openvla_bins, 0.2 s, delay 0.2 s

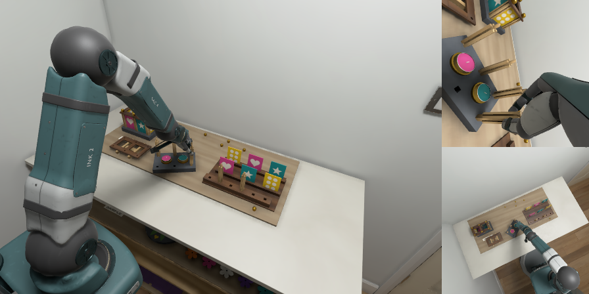R -120 14 967, 37 67 65, -14 -65 75, 2, tips 15 35 124, 16 58 125, 7 45 63. Base. Camera 724, 4 -79 -62

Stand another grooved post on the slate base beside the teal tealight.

128 128 128 128 128 128 1 129 129 128 128 128 128 128 128 128 128 128 128
